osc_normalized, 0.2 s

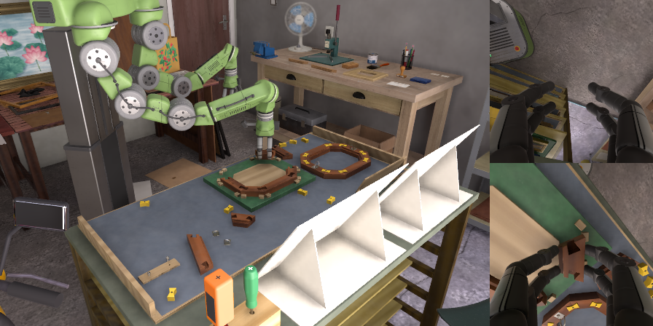R 573 30 951, -1 9 -100, -10 99 9, 35, tips 18 -25 146, 18 25 146, -18 25 146, -18 -26 146. L 343 525 974, 2 8 -100, 27 96 8, 50, tips 18 33 147, 18 -33 147, -18 -33 147, -18 33 147. Base. Camera 759 -1353 1633, -17 87 -46, 98 18 -2

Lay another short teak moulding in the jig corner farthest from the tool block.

[0.000, 0.002, -0.050, 0.000, 0.000, 0.000, 0.69, 0.000, 0.000, 0.000, 0.000, 0.000, 0.000, 0.000, 0.000, 0.000, 0.000, 0.000, 0.000, 0.000, 0.000, 0.000, 0.000, 0.000, 0.000, 0.21, 0.000, 0.000, 0.000, 0.000, 0.000, 0.000, 0.000, 0.000, 0.000, 0.000, 0.000, 0.000, 0.000, 0.000, 0.000]
